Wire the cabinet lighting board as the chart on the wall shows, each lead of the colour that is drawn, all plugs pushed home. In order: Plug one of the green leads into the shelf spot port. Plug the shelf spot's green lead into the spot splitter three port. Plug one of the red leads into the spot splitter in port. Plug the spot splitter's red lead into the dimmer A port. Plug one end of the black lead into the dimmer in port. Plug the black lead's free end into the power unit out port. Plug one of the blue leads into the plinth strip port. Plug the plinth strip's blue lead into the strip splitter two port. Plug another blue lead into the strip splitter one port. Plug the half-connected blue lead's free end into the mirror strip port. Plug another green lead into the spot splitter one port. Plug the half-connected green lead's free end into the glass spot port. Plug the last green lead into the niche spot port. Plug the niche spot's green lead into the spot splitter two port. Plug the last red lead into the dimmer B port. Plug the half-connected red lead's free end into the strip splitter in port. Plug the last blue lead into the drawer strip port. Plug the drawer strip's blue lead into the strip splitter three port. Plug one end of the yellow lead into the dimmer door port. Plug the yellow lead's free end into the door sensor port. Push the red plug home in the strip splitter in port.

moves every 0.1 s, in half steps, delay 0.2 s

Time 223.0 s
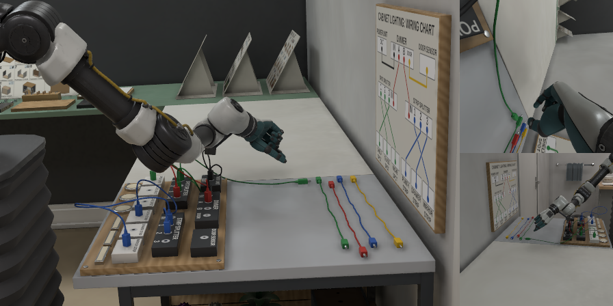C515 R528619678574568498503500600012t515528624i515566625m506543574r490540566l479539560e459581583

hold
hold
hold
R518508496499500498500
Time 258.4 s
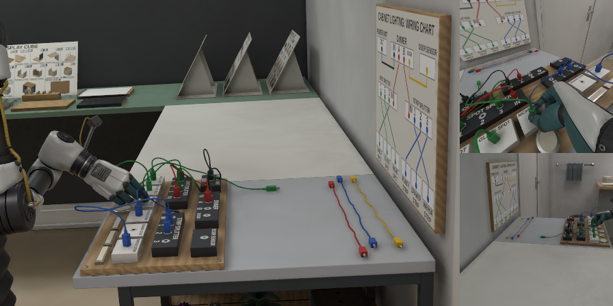C515 R440624630554572544565499424000t517537624i516558626m507545563r490543556l478542551e386601551

hold
hold
R497508503
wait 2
R496502501t501522491i505475489m500500501
R496498501t499510496i502487494m500500503r500499502l501499503
R498498501t498496499i500502498m499499508r500498507l501497505
R496498501t498492500i500507499m499499509r500498505l500498504
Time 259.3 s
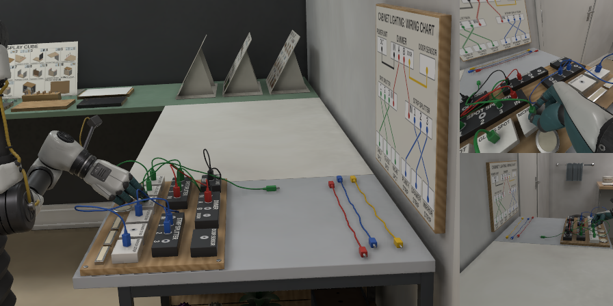C515 R440624630553572544565499424000t517537624i516559626m507545563r490543556l478542551e386601551

R496496499t498491501i499507500
Ri499506500m500499504r500500502l500500502
Rt499498500i499502500m500500502
R497494499r500500502
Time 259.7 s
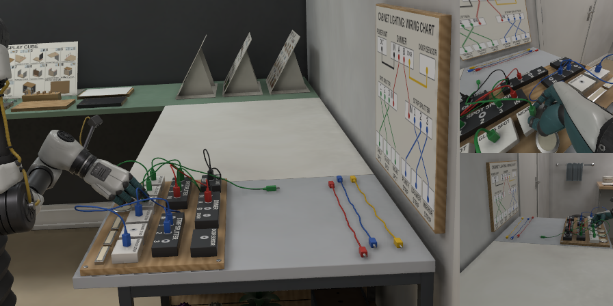C515 R440624630553573544565499424011t515529624i515565625m506544573r490541562l478539556e386601551

R488474491r500500502l501500502
R478446485r500500502
R479410484499498498500i500499500r500500502
R493384492501494496500l500500501
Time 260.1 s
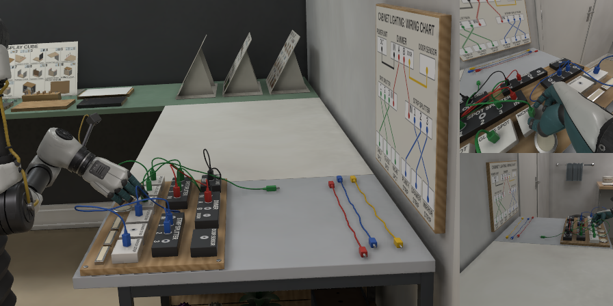C515 R439621629552573544565499424012t515528624i515566625m506544574r490541564l479539558e386601551

R514372504505488490500
R531372515507486483500
R550380527508486476500
R567394538509488471500
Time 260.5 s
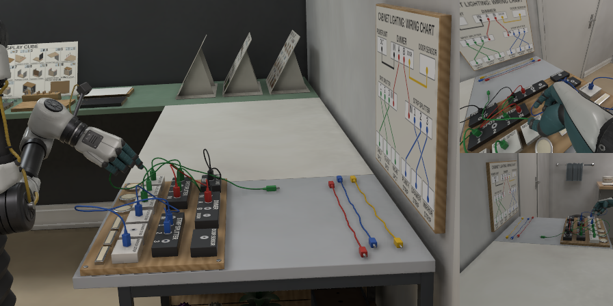C515 R439600627553570548569498427011t515528624i515566625m506544574r490541566l479539560e386601552

R586420550504490471500
R601442557500494475500
R613464562494500483500
R618476562492506494500
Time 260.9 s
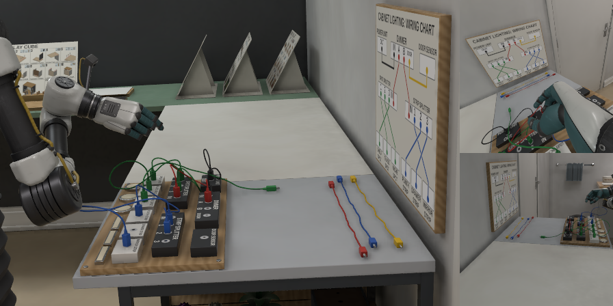C515 R453582635560558555573488433011t515528624i515566625m506544574r490541566l479539560e407598557

R621486561489510506500
R621492559491512518500
R623498558494514525500
R621504555498516530500
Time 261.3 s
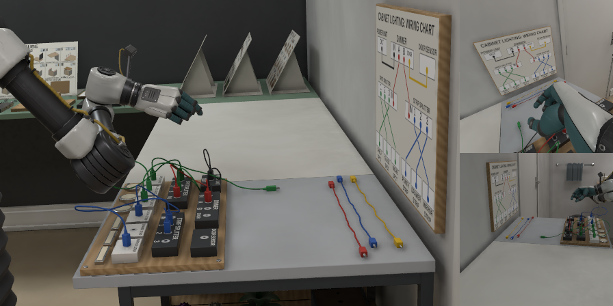C515 R476578647563560549570483431011t515528624i515566625m506544574r490541566l479539560e432584566

R614514551500514525500
R599524545502510518500
R580534540503506509500
R558536530
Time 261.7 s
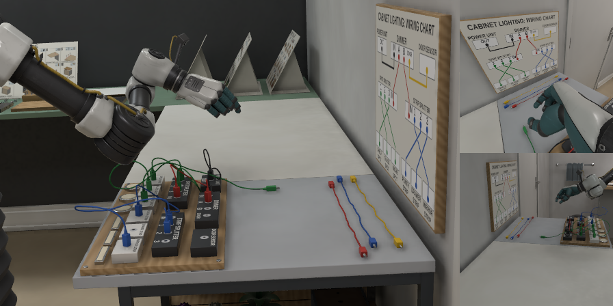C515 R499580657556571543566493425011t515528624i515566625m506544574r490541566l479539560e441574579

R529526517
R508512506
hold
hold
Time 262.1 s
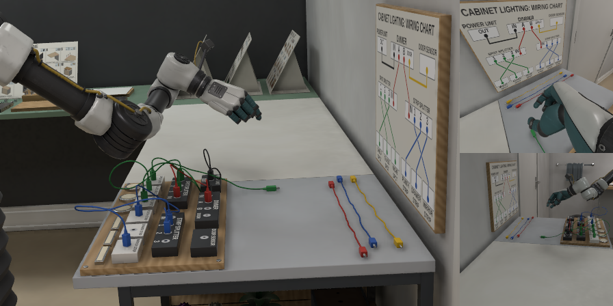C515 R510585662555572543564496423011t515528624i515566625m506544574r490541566l479539560e439573588

hold
hold
hold
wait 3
B501500499
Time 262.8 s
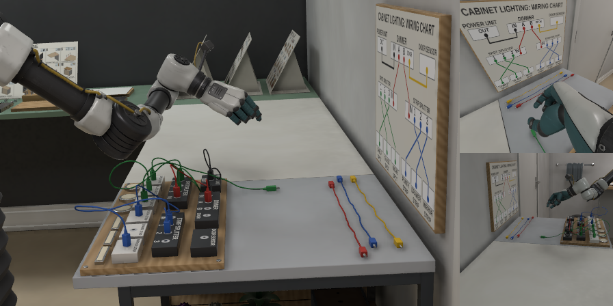C515 R509586662555572543564496424011t515528624i515566625m506544574r490541566l479539560e438573588

R496496499 B502501498
R494498500 B503501497
R492496503 B503501497
R492496503500498500500 B504501496
R494496502 B505501495
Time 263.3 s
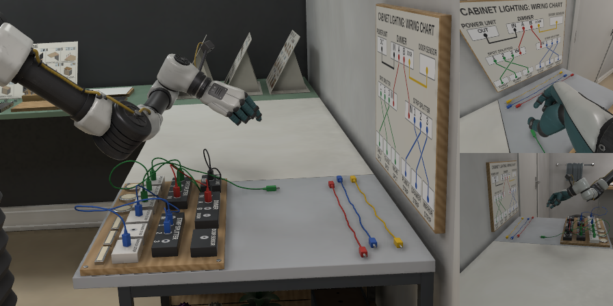C515 R509586661555572543564496423011t515528624i515566625m506544574r490541566l479539560e438574588

R492498501500496500500 B506502493
R491498503 B507502493
R488496502500496500500 B508502492
R489496504500496500500 B508502491
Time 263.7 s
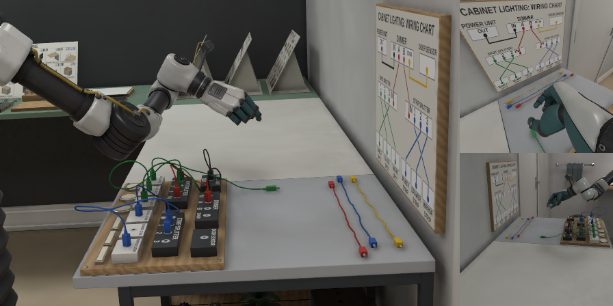C515 R509586661555572543564496423011t515528624i515566625m506544574r490541566l479539560e438574589

R491496503500496500500 B509502490
R489496504500496500500 B510503490
R487496505500494500500 B511503489
R485498505500494500500 B511503488
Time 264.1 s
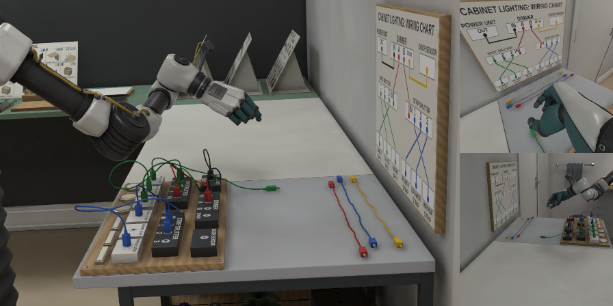C515 R509586661555572543564496423011t515528624i515566625m506544574r490541566l479539560e438574589

R485496505500494500500 B512503487
R485496505500494500500 B513503487
R486496507500494500500 B513503486
R484498508500494500500 B514504485
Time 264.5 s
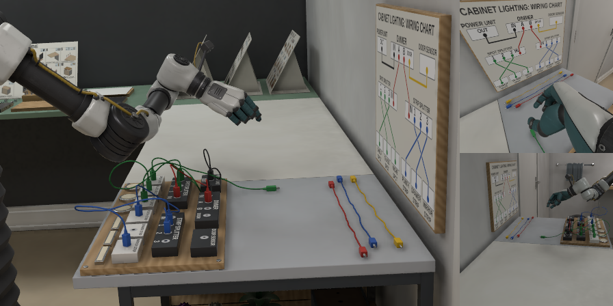C515 R509586661555572543564496423011t515528624i515566625m506544574r490541566l479539560e437575589

R484498508500494500500 B514504485
R481496507500494500500 B515504484
R481496507500492500500 B515504484
R483496506500492500500 B516504483
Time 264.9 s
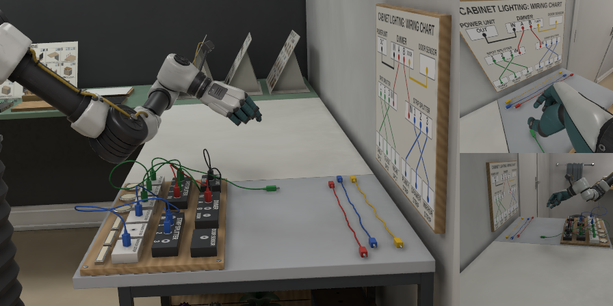C515 R509586661555572542564496423011t515528624i515566625m506544574r490541566l479539560e436576589

R482496509500492500500 B516504483
R482496509500492500500 B517504483
R480498509500492500500 B517504483
R480496509500492500500 B517504482
